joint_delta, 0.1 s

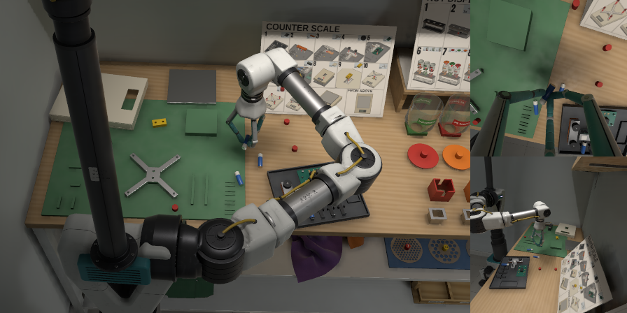R joints 93 56 -81 95 -92 96 -39, 557 -261 873, 0 0 -100, -21 -98 0, 7, tips 0 -14 198, 3 7 196, -5 7 196. Torso joints 256. Base. Camera -441 -217 2161, 59 -1 -81, 5 -100 5

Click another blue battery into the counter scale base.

R492554509537505501676515t500525490i477482487m522484488 B500500500
